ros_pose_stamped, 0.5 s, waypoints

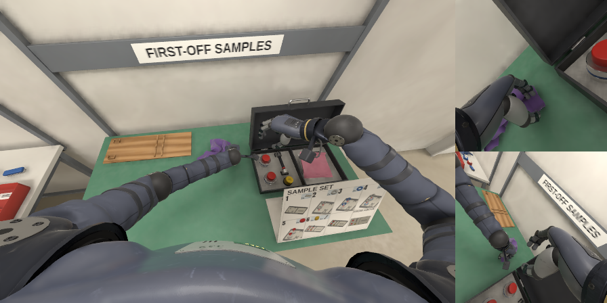R 459 -105 1202, 16 20 -97, 59 76 26, 39, tips 15 20 124, 24 74 125, 6 74 125, -10 40 66, -21 39 60. L 564 9 884, 2 0 -100, -100 -5 -2, 37, tips 15 -21 125, 23 -72 126, 6 -73 125, -10 -41 66, -21 -39 60. Base. Head 6 57. Camera 120 7 1638, 54 5 -84, 10 -100 0
right_pose: {position: {x: 0.4594, y: -0.1048, z: 1.2019}, orientation: {x: 0.321, y: 0.938, z: 0.123, w: 0.043}}
right_gripper: {position: 0.0392}
right_thumb: {thumb_x: 0.0150, thumb_y: 0.0199, thumb_z: 0.1242}
right_index: {index_x: 0.0236, index_y: 0.0741, index_z: 0.1250}
right_middle: {middle_x: 0.0061, middle_y: 0.0740, middle_z: 0.1251}
right_ring: {ring_x: -0.0101, ring_y: 0.0402, ring_z: 0.0658}
right_little: {little_x: -0.0212, little_y: 0.0392, little_z: 0.0598}
left_pose: {position: {x: 0.5639, y: 0.0086, z: 0.8836}, orientation: {x: -0.724, y: 0.690, z: -0.009, w: 0.008}}
left_gripper: {position: 0.0367}
left_thumb: {thumb_x: 0.0148, thumb_y: -0.0208, thumb_z: 0.1245}
left_index: {index_x: 0.0233, index_y: -0.0724, index_z: 0.1258}
left_middle: {middle_x: 0.0062, middle_y: -0.0726, middle_z: 0.1253}
left_ring: {ring_x: -0.0099, ring_y: -0.0405, ring_z: 0.0657}
left_little: {little_x: -0.0214, little_y: -0.0394, little_z: 0.0596}
base: {forward: 0.0000, left: 0.0000, turn_left: 0.000}
head: {pan: 0.100, tilt: 0.999}

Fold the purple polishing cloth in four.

right_pose: {position: {x: 0.4593, y: -0.1046, z: 1.2018}, orientation: {x: 0.321, y: 0.938, z: 0.123, w: 0.043}}
right_thumb: {thumb_x: 0.0151, thumb_y: 0.0197, thumb_z: 0.1242}
right_index: {index_x: 0.0236, index_y: 0.0742, index_z: 0.1250}
right_ring: {ring_x: -0.0102, ring_y: 0.0401, ring_z: 0.0658}
right_little: {little_x: -0.0209, little_y: 0.0394, little_z: 0.0593}
left_pose: {position: {x: 0.5641, y: 0.0082, z: 0.8656}, orientation: {x: -0.727, y: 0.686, z: -0.011, w: 0.011}}
left_thumb: {thumb_x: 0.0147, thumb_y: -0.0209, thumb_z: 0.1245}
left_index: {index_x: 0.0233, index_y: -0.0723, index_z: 0.1258}
left_middle: {middle_x: 0.0063, middle_y: -0.0730, middle_z: 0.1253}
left_little: {little_x: -0.0212, little_y: -0.0394, little_z: 0.0598}
head: {pan: 0.102, tilt: 0.998}
